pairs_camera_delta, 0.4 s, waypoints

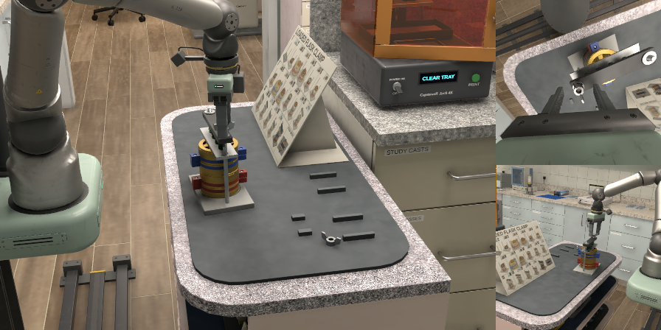R -49 -81 1392, 3 90 44, 7 -44 89, 57. Base. Camera 741, -3 -90 -44

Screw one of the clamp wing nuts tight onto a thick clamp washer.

position x=-1 y=+0 z=+0 rotation rx=-0.9 ry=-29.8 rz=-14.6 grip=-27 | base forward=+0 left=+0 turn_left=+0.0
